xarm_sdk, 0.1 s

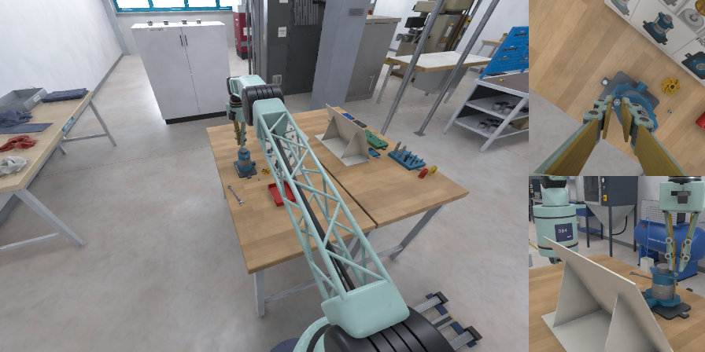R 1131 -48 174, 0 0 -100, -87 -49 0, 18. Camera 59 182 858, 70 -25 -66, -34 -94 0
arm.set_servo_cartesian([1130.6, -47.8, 174.1, -180.0, -0.2, -60.6])
arm.set_gripper_position(85)

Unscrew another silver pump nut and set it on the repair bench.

arm.set_servo_cartesian([1130.6, -47.8, 174.1, -179.9, -0.2, -80.6])
